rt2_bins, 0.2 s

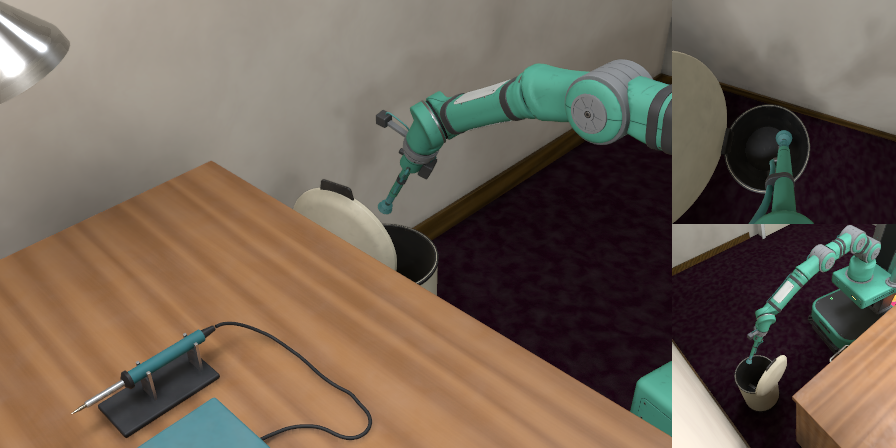R 908 135 460, 48 8 -87, 56 -79 24, 40. Camera -302 890 1435, 72 -38 -58, -50 -86 -6

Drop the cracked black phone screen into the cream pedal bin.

0 130 122 155 126 130 129 0
